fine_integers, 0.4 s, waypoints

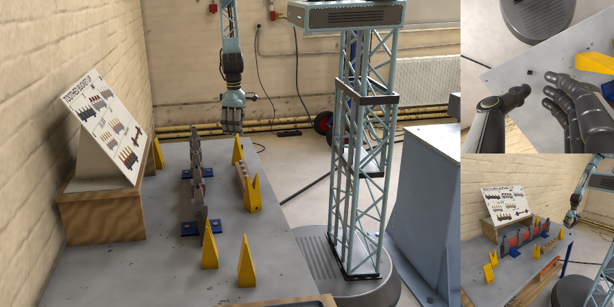R 383 -155 103, -1 1 -100, 41 91 0, 23, tips 0 -24 176, 30 22 178, 0 22 178, -30 21 178. Camera 425 1503 660, -1 -93 -37, -100 2 -4
38311,-15468,10259,-6535,-30566,-56,2268,0,-2419,17580,3034,2151,17797,0,2179,17836,-3034,2121,17817

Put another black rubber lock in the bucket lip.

36243,-17067,5534,-8568,-30183,-54,2248,0,-2384,17571,3034,2159,17792,0,2242,17840,-3034,2066,17814
